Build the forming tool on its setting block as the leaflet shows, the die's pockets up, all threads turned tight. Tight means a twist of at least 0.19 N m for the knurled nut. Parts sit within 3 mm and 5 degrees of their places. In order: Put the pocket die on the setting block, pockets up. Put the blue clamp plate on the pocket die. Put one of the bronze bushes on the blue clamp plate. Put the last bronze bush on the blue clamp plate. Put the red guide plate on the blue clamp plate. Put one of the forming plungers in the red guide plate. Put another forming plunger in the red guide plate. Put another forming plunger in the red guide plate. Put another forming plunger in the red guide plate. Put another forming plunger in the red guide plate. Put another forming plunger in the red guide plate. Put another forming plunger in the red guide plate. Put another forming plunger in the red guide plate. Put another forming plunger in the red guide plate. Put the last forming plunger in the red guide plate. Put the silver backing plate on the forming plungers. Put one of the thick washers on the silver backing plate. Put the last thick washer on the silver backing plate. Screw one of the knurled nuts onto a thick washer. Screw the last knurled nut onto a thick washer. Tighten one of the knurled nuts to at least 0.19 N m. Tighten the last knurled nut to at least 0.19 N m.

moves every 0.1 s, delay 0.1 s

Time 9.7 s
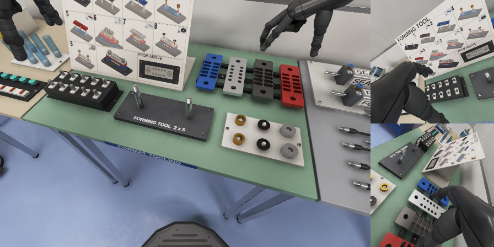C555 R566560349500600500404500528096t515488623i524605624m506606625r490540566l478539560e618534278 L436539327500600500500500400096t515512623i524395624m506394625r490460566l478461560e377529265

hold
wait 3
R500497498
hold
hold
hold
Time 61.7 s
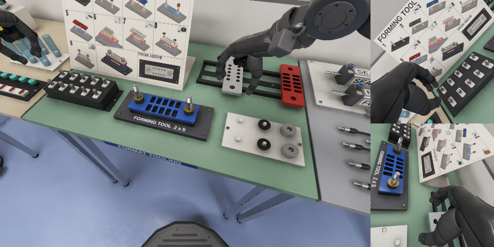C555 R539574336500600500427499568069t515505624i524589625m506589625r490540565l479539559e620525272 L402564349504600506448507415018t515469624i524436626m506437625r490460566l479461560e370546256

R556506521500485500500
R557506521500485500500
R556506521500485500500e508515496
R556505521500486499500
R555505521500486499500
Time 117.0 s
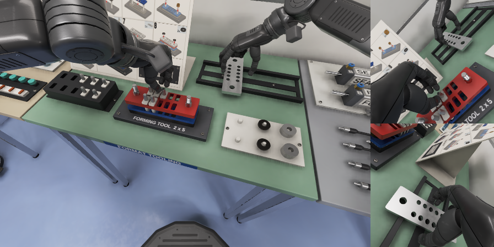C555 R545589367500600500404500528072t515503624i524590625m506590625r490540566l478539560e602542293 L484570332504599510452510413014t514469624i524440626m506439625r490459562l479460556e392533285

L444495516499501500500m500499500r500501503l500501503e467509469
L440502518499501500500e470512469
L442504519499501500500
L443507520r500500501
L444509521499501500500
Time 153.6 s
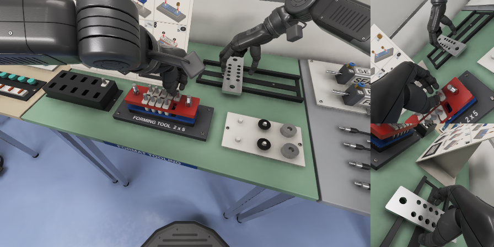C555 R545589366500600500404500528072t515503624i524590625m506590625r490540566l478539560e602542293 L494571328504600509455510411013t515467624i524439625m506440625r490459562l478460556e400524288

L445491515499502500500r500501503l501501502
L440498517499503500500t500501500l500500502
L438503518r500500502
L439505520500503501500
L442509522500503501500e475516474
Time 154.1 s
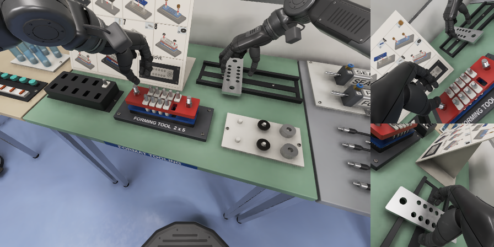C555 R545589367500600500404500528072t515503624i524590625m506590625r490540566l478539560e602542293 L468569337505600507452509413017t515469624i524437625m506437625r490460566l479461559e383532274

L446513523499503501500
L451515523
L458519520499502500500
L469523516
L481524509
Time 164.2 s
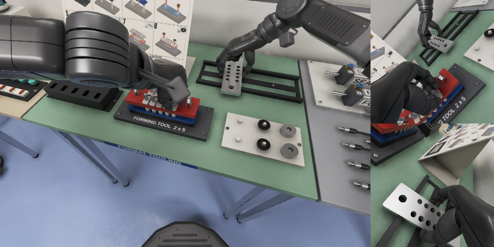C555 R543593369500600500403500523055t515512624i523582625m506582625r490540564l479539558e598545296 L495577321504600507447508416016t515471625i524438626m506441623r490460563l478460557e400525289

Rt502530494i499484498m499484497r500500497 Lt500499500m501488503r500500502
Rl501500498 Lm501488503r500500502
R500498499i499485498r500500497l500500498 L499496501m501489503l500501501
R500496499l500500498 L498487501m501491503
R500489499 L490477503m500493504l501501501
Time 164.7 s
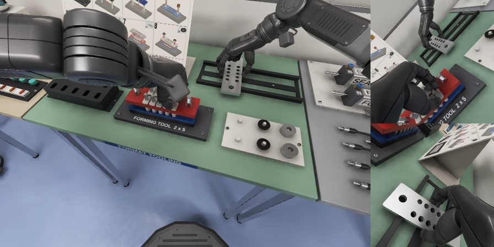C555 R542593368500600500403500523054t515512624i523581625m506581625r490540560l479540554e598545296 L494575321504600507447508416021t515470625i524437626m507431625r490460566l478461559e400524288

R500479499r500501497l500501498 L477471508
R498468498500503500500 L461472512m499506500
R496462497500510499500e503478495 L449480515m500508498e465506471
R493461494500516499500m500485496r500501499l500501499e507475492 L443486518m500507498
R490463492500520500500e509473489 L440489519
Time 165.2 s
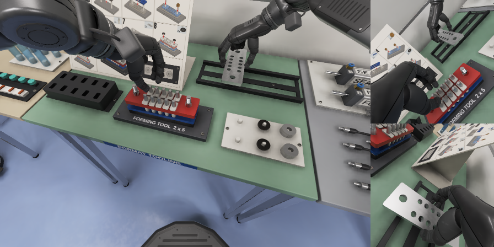C555 R542580368500600500406501534054t515512624i523581625m506581625r490541557l478541552e600537294 L476565327504600507447508416019t515470625i524437626m506435626r490460566l479461560e387525276

R486468488500521500500 L441490517
R481472485500522500500t501530494r499501499l500500499 L440490516m500501500
R476478482500522500500 L439491514
R473485480500522501500 L439490513
R472490479500522500500 L439490511e485511475
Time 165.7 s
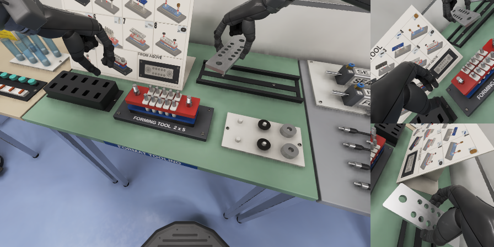C555 R532568361500600500423500564054t515512624i523581625m506581625r490542556l478542551e603525288 L448560335505600507447508416018t515470625i524437626m506437625r490460566l479461560e375533262

R472494477500521500500 L440491509e488509478
R471496477500522500500 L439491508500500501500e490506479
R471498477500522501500 L440491508
R471498478500522501500e476469497 L443491508
R472498478500522500500e473471498 L449492507
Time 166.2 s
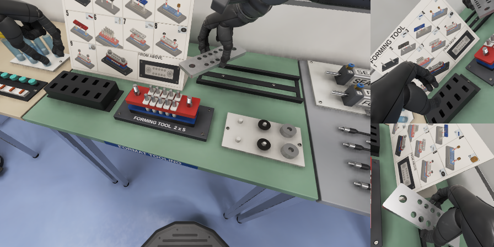C555 R518568351500600500450500587054t515512624i523581625m506581625r489542556l478542551e597512286 L419557340504600506447508416018t515470625i524437626m506437625r490460566l479461560e370537253

R471498478500522500500e467471499 L456492506
R471498477500523500500 L464493504
R472498478500522500500 L476495502
R472498478500522500500 L488497501
R472498478500522500500
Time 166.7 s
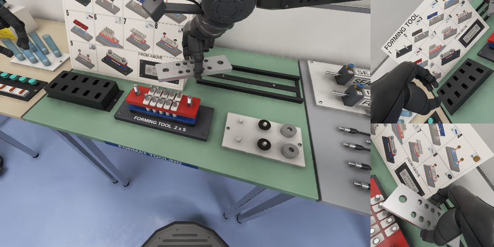C555 R505568341501600500484500599054t515512624i523581625m506581625r489542556l478542551e580500286 L403555342504600506447508416018t515470625i524437626m506437625r490460566l479461560e369538251

R472498477500522501500
R471498477500522501500e452485496
R472499478500522500500
R475501480500520500500
R480505484500515500500
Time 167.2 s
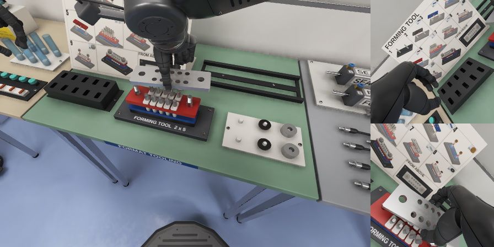C555 R491568331500600500520500598054t515512624i523581625m506581625r489542556l478542551e559494284 L403554342504600506447508416018t515470625i524437626m506437625r490460566l479461560e370538251

R488505489500509500500
R495503494500504500500
R500499498
R501498499
hold
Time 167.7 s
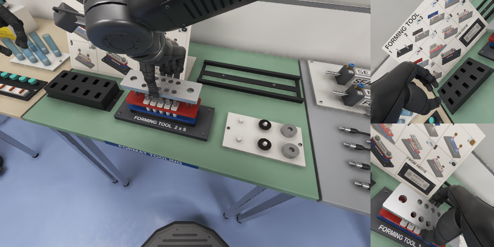C555 R488570328500600500528500596054t515512624i523581625m506581625r489542556l478542551e553494284 L404554342504600507447508416018t515470625i524437626m506437625r490460566l479461560e370538251

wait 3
L502498499
hold
hold
R501499499499501500500
hold
R501500499499501499500t503530494r500501500
R501501499
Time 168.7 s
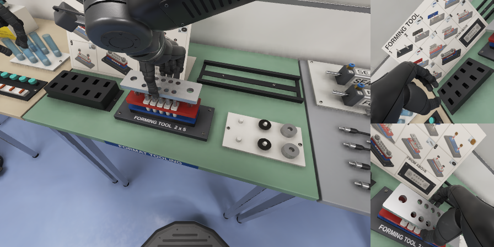C555 R487570328500600499529501596054t515512624i523581625m506581625r489542556l478542551e553494285 L404554342504600506447508416018t515470625i524437626m506437625r490460566l479461560e370538251

R501502499
R501503499
R501503498
R501504498
R501504499
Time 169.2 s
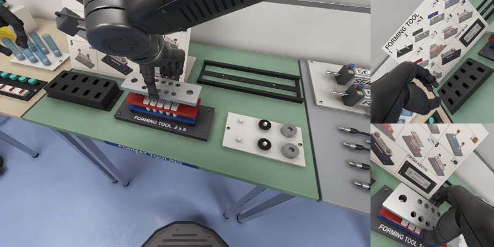C555 R487572328501600499529501596054t515512624i523581625m506581625r490543556l478542551e552495285 L404554342504600506447508416018t515470625i524437626m506437625r490460566l479461560e370538251

R501504499
R501504499
R501504499
R501504499e500508507
R501504500e502510509
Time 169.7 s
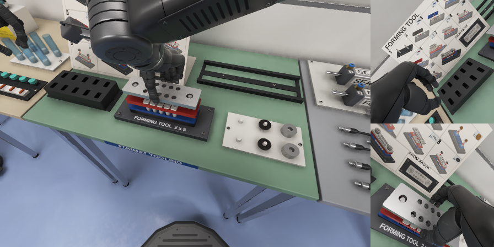C555 R487575328501600499529501596054t515512624i523581625m506581625r490543556l478542551e552497287 L404554342504600507447508416018t515470625i524437626m506437625r490460566l479461560e370538251

R501504500e502509508
R501504499
R501504499
R501503499
R501503500
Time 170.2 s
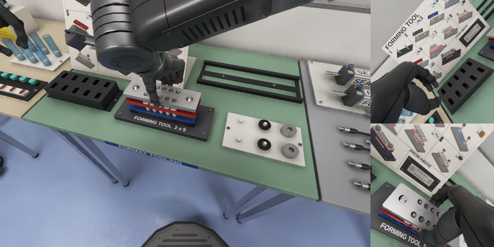C555 R487577328501600499529501596054t515512624i523581625m506581625r490543556l478542551e552499289 L404554343504600507447508416018t515470625i524437626m506437625r490460566l479461560e370538252

R501498500
hold
hold
hold
hold
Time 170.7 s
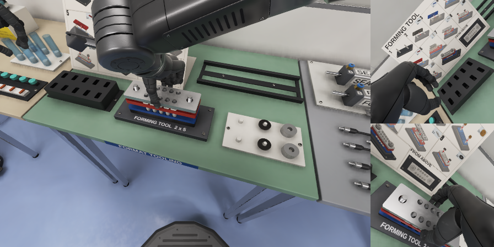C555 R487578328501600498529501596054t515512624i523581625m506581625r490543556l478542551e552499289 L404554343504600506447508416018t515470625i524437626m506437625r490460566l479461560e370538252

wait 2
R501499501
hold
R500501501
R500501500
hold
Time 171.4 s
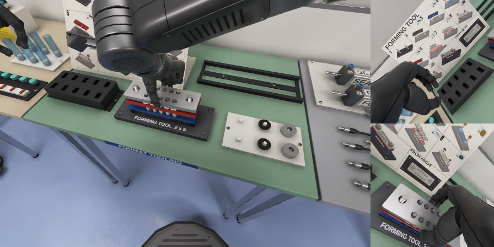C555 R487578329501600498529501596054t514511624i523580625m506581625r490543556l478542551e552500290 L404554343504600507447508416018t515470625i524437626m506437625r490460566l479461560e370538252

R500500499
R501499499
R502499499
R502499499
R502500499
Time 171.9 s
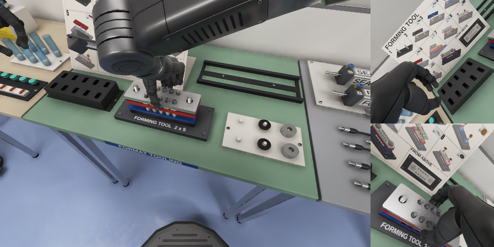C555 R488579328501600499529501596054t515512624i523581625m506581625r490543556l478542551e552500289 L404555343504600506447508416018t515470625i524437626m506437625r490460566l479461560e370538252

R502500500
hold
R501500501
hold
R501500500
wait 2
R501499499t502519497i500492499m500491498
Rt500503500i500499500m500498500
Rt500499500i500501500m500501500
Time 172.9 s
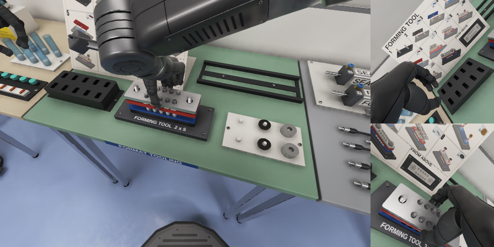C555 R488579329501600499529501596055t515510624i524581625m507581625r490543556l478542551e552500290 L404555343504600506447508416018t515470625i524437626m506437625r490460566l479461560e370538252

R501497499500499500500t500499500i500502500m500502500
R504488498500496500500t500499500i500502500m500502500
R511478497500493500500t500499500i500503500m500503500
R526476495500489501500t500494500i500507500m500507500r500499502l500499502
R541482491500486501500t500496500i500505500m500505500r500497504l500499503e554491489
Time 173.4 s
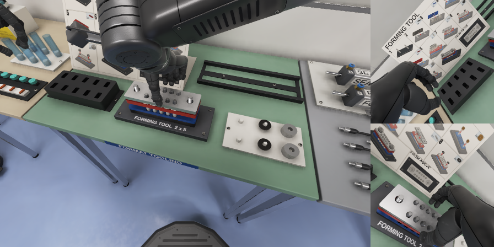C555 R491573328501600499521501598063t515507624i524585625m507585625r490543556l478541551e560498288 L404554343504600507447508416018t515470625i524437626m506437625r490460566l479461560e370538251

R553491489500484501500r500498507l501497504e565497487
R557497488500483500500t500501500l501499505e568503484
R557503488500483500500e571511482
R557505488500483500500r500500502l500500503e571517478
R556508488500483500500r500500502l501499502e570523474
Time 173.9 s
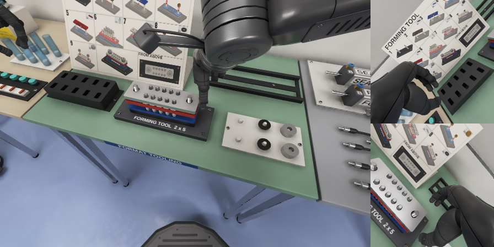C555 R517572323501600499494501600068t515505624i524588625m507588625r490541564l478540557e592500279 L404554343504600506447508416018t515470625i524437626m506437625r490460566l479461560e369538251

R556511489500483500500l500500502e568529470
R555516489500483500500r500500502l501500502e565536467
R554518489500483501500e560542463
R550519489500484501500e553545461
R545519490500485500500e545549463
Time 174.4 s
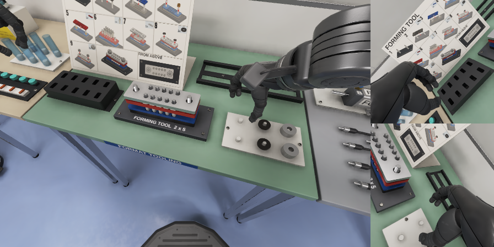C555 R542579318500600500466500594068t515505624i524588625m507588625r490541566l479539560e622517263 L403554343504600507447508416018t515470625i524437626m506437625r490460566l479461560e369538252

R538520492500487500500
R529519494500490500500
R518518496500493500500
R510517497500496499500
R504511499
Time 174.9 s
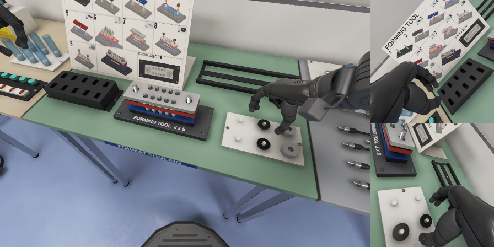C555 R554589315500600500452500588068t515505624i524588625m507588625r490541566l479539560e633533252 L403554343504600507447508416018t515470625i524437626m506437625r490460566l479461560e369538252

hold
R500500499
hold
hold
R502503501t500506500i500494500m500494500
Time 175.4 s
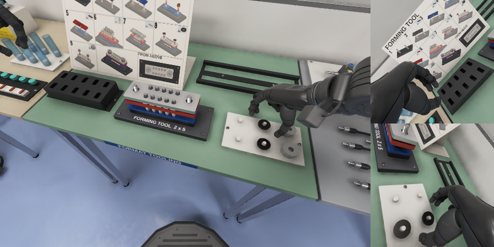C555 R554590315500600500452500588068t515505624i524588625m507588625r490541566l479539560e633533252 L403554343504600507447508416018t515470625i524437626m506437625r490460566l479461560e369538252

R503506503t500512500i500488500m500489500
R503508503t500512500i500487500m500488500e502507501
R501506501t500501500i500499500m500499500e503510501
R501504499t501505500i500498500m500498500r500500499l500500499e501508501
Rt501500500i500498500m500498500r500499500l500500499e501501499
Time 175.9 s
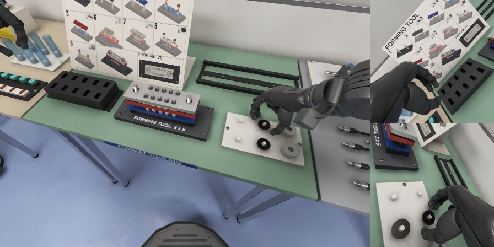C555 R555593316500600499452501588049t515515624i524578625m507579625r490541566l479539560e633536253 L403555343504600507447508416018t515470625i524437626m506437625r490460566l479461560e369538252

Rt500504500i500495500m500495500l500501500
Rt500502500i500499500m500499500l500500501
Rt500509499i500496500m500496499r500500498l500500499
Rt500504500i500495500m500495500r500501500l500499500
R500499499t500504500
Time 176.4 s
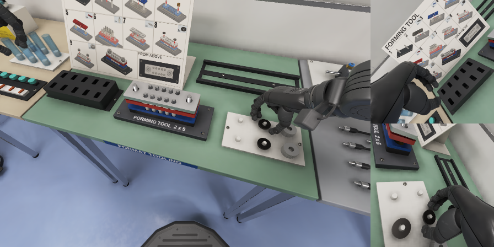C555 R555593316500600500452500588035t515523624i524572625m507573625r490540565l478539559e633535252 L403554343504600507447508416018t515470625i524437626m506437625r490460566l479461560e369538252

Rt500503500i500495500m500496500r500500501
Ri500495500m500495500
Rt500504500i500495500l501501500
Rt500504500i500495500m500496500
Rt500499500i500501500m500495500
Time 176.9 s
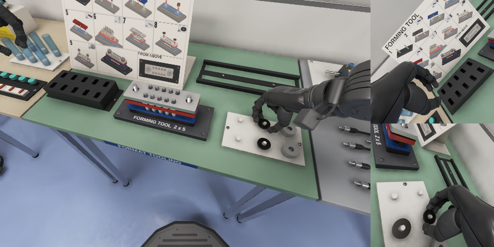C555 R555593316500600500452500588027t515525624i524566626m507567625r490540566l479539559e633535253 L403554343504600506447508416018t515470625i524437626m506437625r490460566l479461560e369538252

Rt500504499i499498499m500498499
Rt501511497i499495498m500496498r500500497l500500498
Rt501517496i499492498m499495498
R500498499t501512498i499494499m499496499r500500497l501500497
R500496499t501511498r500500497
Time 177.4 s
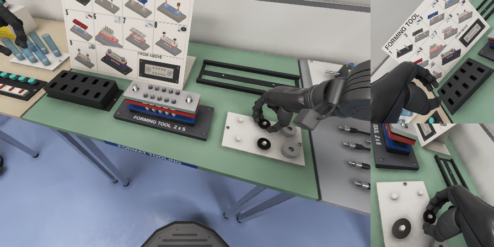C555 R555593316500600499452501588024t515526624i524565625m506566625r490540563l479539557e633535253 L403554343504600506447508416018t515470625i524437626m506437625r490460566l479461560e369538252

R500490499m500495498r500500497l501500498
R501481499t501511497i499493498m500494498r500500497l500500498
R499470500501501501500
R497459500500503500500t501512497r500501497l500500498
R487453502500505500500l500501498
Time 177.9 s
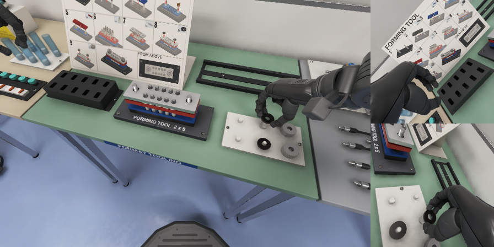C555 R554583316500600500453500589024t515526624i523565625m506566625r490540560l479539554e633533252 L403554343504600506447508416018t515470625i524437626m506437625r490460566l479461560e369538252

R474453505500507500500r500501497l500501498
R460463507500508500500l500501498e470457532
R450477509500508500500r500501498e459456540
R444488511500508500500e453459543
R441496511500508500500e447466544
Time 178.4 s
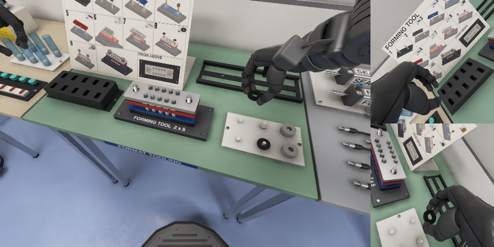C555 R536568321500600500465500594024t515526624i523565625m506566625r490541556l478541551e618515267 L403555343504600506447508416018t515470625i524437626m506437625r490460566l479461560e369538252

R441499511500507500500r499502499l500501499e443471541
R441499510500507500500t501513497e440476537
R441498511501508501500e438480532
R442499511501508501500e437486528
R442499511500508501500e435490524
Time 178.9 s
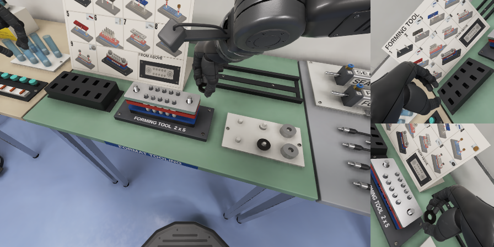C555 R508568326500600500477500597024t515526624i523565625m506566625r490543556l478542551e590504284 L403555343504600506447508416018t515470625i524437626m506437625r490460566l479461560e369538252

R442499511500508500500e434493520
R443499510500507500500e436496515
R447499509501507500500
R453499509501506501500
R460499508501506501500
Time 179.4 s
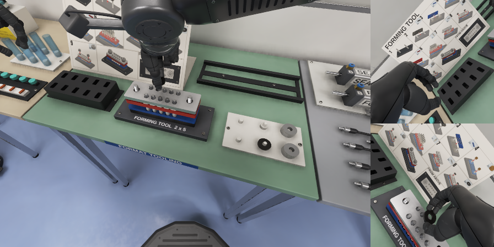C555 R481568332500600499489501599024t515526624i523565625m506566625r490543556l478542551e561502291 L404554343504600506447508416018t515470625i524437626m506437625r490460566l479461560e370538251

R469502506500504501500
R476505504500503500500e473513507
R486506502e484516509
R494503500501501500500
hold
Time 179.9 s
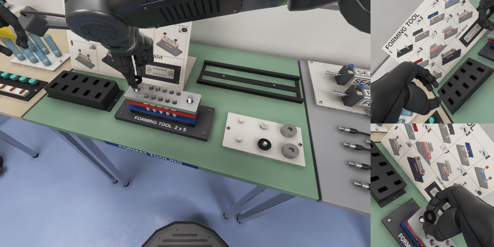C555 R471570334500600499493501600024t515526624i523565625m506566625r490543556l478542551e550507294 L404554343504600506447508416018t515470625i524437626m506437625r490460566l479461560e370538251

hold
hold
R501499499
hold
R502500500
hold
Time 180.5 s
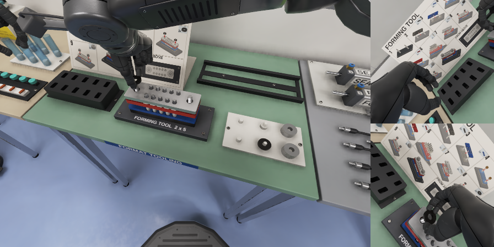C555 R470570334500600500493500600024t515526624i523565625m506566625r490543556l478542551e550507294 L404554342504600507447508416018t515470625i524437626m506437625r490460566l479461560e370538251

hold
hold
R500500497
R499501495e499507504
R499504495e499510506
R500507497e500512507
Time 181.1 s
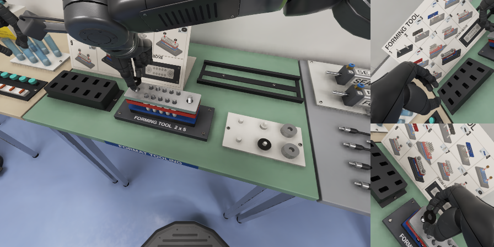C555 R470571333500600500493500600024t515526624i523565625m506566625r490543556l478542551e550509296 L404554343504600507447508416018t515470625i524437626m506437625r490460566l479461560e370538251

R501509499e500513507
R501510499e500515508
R501507499e500514507
R501504499t500513497e500510505
R501502499e500507503
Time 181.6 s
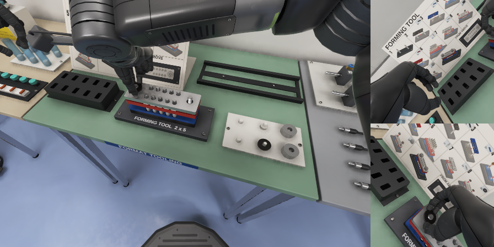C555 R470575333500600500493500600024t515526624i523565625m506566625r490543556l478542551e551515299 L404554342504600506447508416018t515470625i524437626m506437625r490460566l479461560e370538251

Rt500514496i499493498m500493497
Rt501515496i499492498
Rt501516496
hold
Rt501508498i500496499m500496499
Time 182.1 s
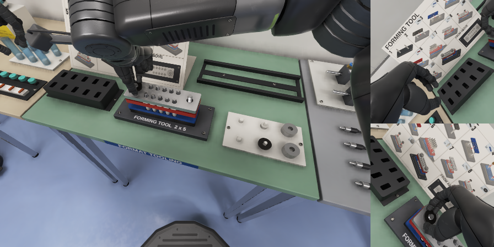C555 R470575333500600500493500600024t514526624i523564625m506566625r490543556l478542551e551515299 L404554342504600507447508416018t515470625i524437626m506437625r490460566l479461560e370538251

R501500499t500499500i500501500m500500501
R501499499m500501500
Rt500499500i500502500m500502500
R505495497500498500500t500499500i500503500m500503500
R512487494500494501500t500498500i500503500m500503500
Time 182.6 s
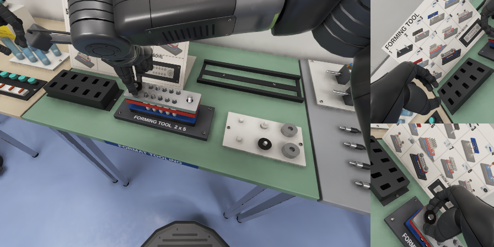C555 R470575332500600500493500600028t514524624i524567625m506568625r490543556l478542551e551515299 L404554342504600506447508416018t515470625i524437626m506437625r490460566l479461560e370538251

R525483489500490501500t500492500i500510500m500509500r500498504l500499503
R540487484500487500500t501492500i500511500m500509500r500499504
R551494480500484500500r500498507l501498506e562497493
R556498478500482500500t501497500m500503500r500500504l501499503
R557500477500482500500i500501500r500500504
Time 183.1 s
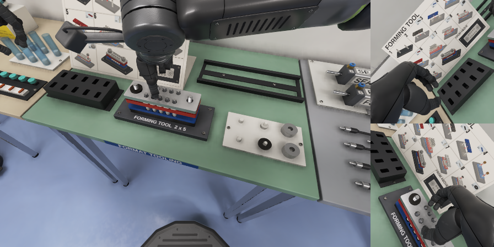C555 R488570326499600500471500596047t515516624i524578625m506578625r490541562l478540556e576513296 L404554342504600507447508416018t515470625i524437626m506437625r490460566l479461560e370538251

R556501477500482500500r500500502l500500502
R556503477499482500500r500500502e566517476
R556505477499482500500r500500502e566518469
R556508477499482499500l501500502
R555511477500482499500r500499501
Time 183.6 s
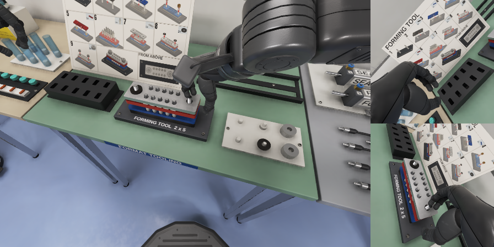C555 R514572315499600501444499583055t515515624i527594625m506578625r490541565l478540558e608522284 L404555343504600507447508416018t515470625i524437626m506437625r490460566l479461560e370538251

R558517477499483499500i496483500
R562520476499483499500i492468504r500499501
R556521478499483499500i497485500
R549518480499484499500i500498500
R541517483499485499500i501502500
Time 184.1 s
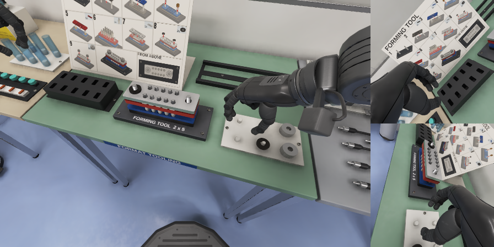C555 R539581305499600500423499564047t515515624i523576625m506578625r490540566l479540559e630538260 L403554343504600507447508416018t515470625i524437626m506437625r490460566l479461560e369538252

R534516486499487499500
R525517490500490499500
R516518494500494499500
R508515497
R503508498
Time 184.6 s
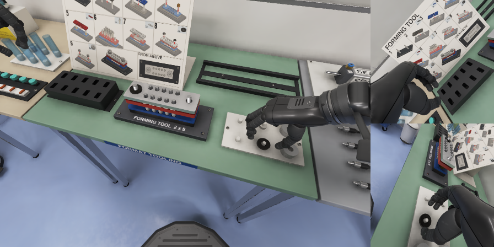C555 R550589301500600500415500552048t515516624i524578625m506578625r490540566l479540559e636545247 L403554343504600507447508416018t515470625i524437626m506437625r490460566l479461560e369538252

hold
hold
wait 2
R500503501t500503500i500497500m500497500
R501506503500499500500i500498500m500499500
R501508502t500508499i499496499m500496499r500500498l500500499
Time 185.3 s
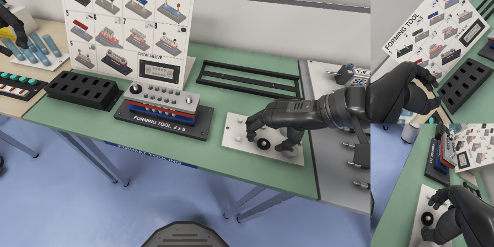C555 R550591301500600500415500552045t515517624i524577625m506577625r490540566l479540559e636546247 L403554343504600507447508416018t515470625i524437626m506437625r490460566l479461560e369538252

R501506501t499500500i500499500m500499500r501500500l500499500
R500504499t500505500i500496500m500496500r500500499
Rt500499501i500499501m500499501r500500501
Rt500504500i500498500m500498500
Rt500498500i500501500m500501500
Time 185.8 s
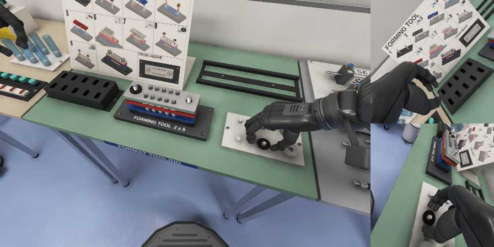C555 R550593302500600499414500551036t515522624i524573626m506573625r490540566l478539559e636546247 L403554343504600507447508416018t515470625i524437626m506437625r490460566l479461560e369538252

hold
hold
Rt500503500i500497500m500497500
Rt500505500i500495500m500495500
Ri500495500m500495500
Rt500504500i500495500m500495500
